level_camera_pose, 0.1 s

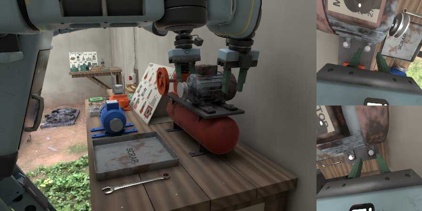R 232 141 711, -6 98 17, 95 1 30, 42. L 102 140 855, 6 98 -16, -95 0 -32, 42. Base. Camera 378, -1 26 97, 100 2 0
R558535428494598517595501530042 L526535464506598484405500468042 B500500500

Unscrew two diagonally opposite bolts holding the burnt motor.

R558536428494598517596502527039 L526536464506598484404501472039
